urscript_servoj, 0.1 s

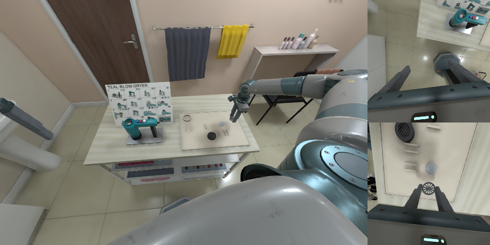R joints 79 75 -109 92 -94 60 -52, 497 -584 912, 0 0 -100, 94 -33 0, 44. L joints -27 130 33 123 121 -71 49, 463 327 1276, 0 0 -100, 0 -100 0, 128. Torso joints 865. Base. Head -24 52. Camera 122 -32 1583, 56 -25 -79, -40 -91 0
servoj([1.3726, 1.3056, -1.8993, 1.6006, -1.6483, 1.0505, -0.9065]) # right
rq_move(168) # right
servoj([-0.4643, 2.2767, 0.5749, 2.1520, 2.1042, -1.2402, 0.8539]) # left
rq_move(0) # left
set_torso([0.865])
set_base([0.000, 0.000, 0.0000])
set_head([-0.4161, 0.9053])

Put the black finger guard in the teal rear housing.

servoj([1.4022, 1.2507, -1.8744, 1.7135, -1.6977, 1.1199, -0.7319]) # right
rq_move(188) # right
servoj([-0.4652, 2.2766, 0.5746, 2.1522, 2.1033, -1.2392, 0.8542]) # left
set_base([0.000, 0.000, -0.0002])
